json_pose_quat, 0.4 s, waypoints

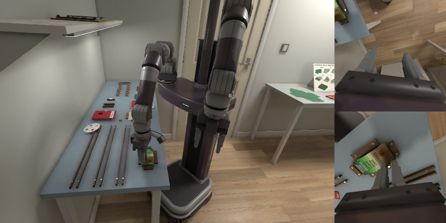R 451 109 46, 0 0 -100, 81 58 -1, 14. L 349 349 220, 1 0 -100, -49 87 -1, 62. Base. Camera 765 575 586, -61 -64 -48, -74 67 6
{"right": {"position": [0.451, 0.109, 0.046], "rotation": [0.001, -0.458, -0.889, 0.002], "gripper": 0.014}, "left": {"position": [0.349, 0.349, 0.220], "rotation": [0.005, -0.252, 0.968, -0.001], "gripper": 0.062}, "base": [0.000, 0.000, 0.000]}

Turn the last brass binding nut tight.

{"right": {"position": [0.442, 0.109, 0.046], "rotation": [-0.001, -0.821, -0.571, 0.005], "gripper": 0.008}}
